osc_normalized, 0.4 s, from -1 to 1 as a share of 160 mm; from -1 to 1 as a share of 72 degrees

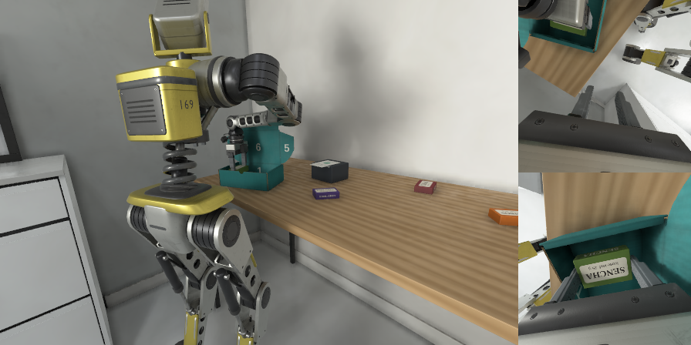R 400 85 67, 0 -1 -100, 100 -1 0, 83. L 287 201 202, -1 0 -100, -100 0 1, 40. Base. Camera -520 -507 326, 85 46 -25, 46 -89 -6

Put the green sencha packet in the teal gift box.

[0.004, 0.001, -0.275, 0.000, 0.000, 0.000, -0.48, 0.000, 0.000, 0.000, 0.000, 0.000, 0.000, 0.27, 0.000, 0.000, 0.000]
